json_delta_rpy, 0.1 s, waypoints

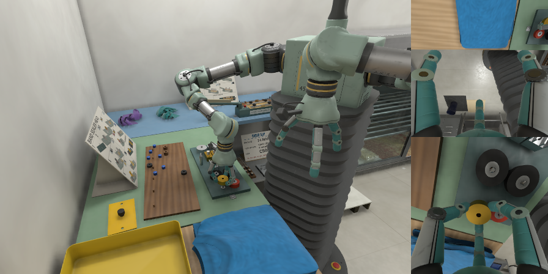R 363 -219 65, 1 -5 -100, -77 64 -4, 39, tips 0 -28 147, 24 12 146, -24 13 145. L 436 123 360, 0 0 -100, 0 -100 0, 142, tips 0 82 147, 71 -41 147, -71 -41 147. Base. Camera 971 299 674, -63 -63 -46, -69 72 -4

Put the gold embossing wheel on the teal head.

{"right": {"position": {"x": -0.9, "y": 0.5, "z": -5.3}, "rotation": {"roll": 0.0, "pitch": 0.1, "yaw": 0.0}, "grip": 0.16, "thumb": {"thumb_x": 0.0, "thumb_y": 13.1, "thumb_z": -5.0}, "index": {"index_x": -11.0, "index_y": -8.0, "index_z": -5.0}, "middle": {"middle_x": 9.0, "middle_y": -9.0, "middle_z": -4.0}}, "left": {"position": {"x": 0.0, "y": -1.0, "z": 0.0}, "rotation": {"roll": 0.0, "pitch": -0.1, "yaw": 0.0}}, "base": {"forward": 0.3, "left": -0.1, "turn_left": 0.1}}
